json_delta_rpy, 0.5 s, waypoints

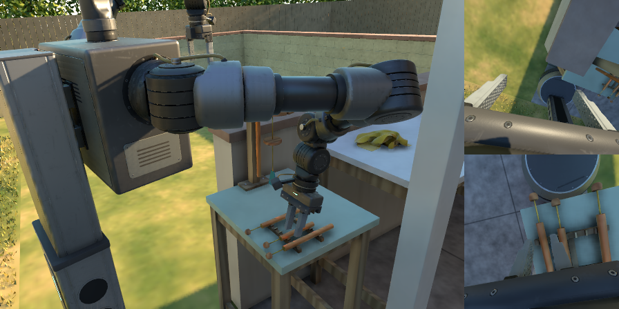R 375 -260 75, -25 5 -97, 16 99 1, 29. L 530 345 471, 0 0 -100, 0 -100 0, 110. Base. Camera -205 -739 631, 57 72 -40, 77 -64 -5

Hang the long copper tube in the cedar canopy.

{"right": {"position": {"x": -14.4, "y": 2.2, "z": -51.4}, "rotation": {"roll": -0.5, "pitch": 0.8, "yaw": 0.0}}, "left": {"position": {"x": 0.2, "y": 0.7, "z": -0.4}}, "base": {"forward": 0.2, "left": 0.0, "turn_left": 0.0}}
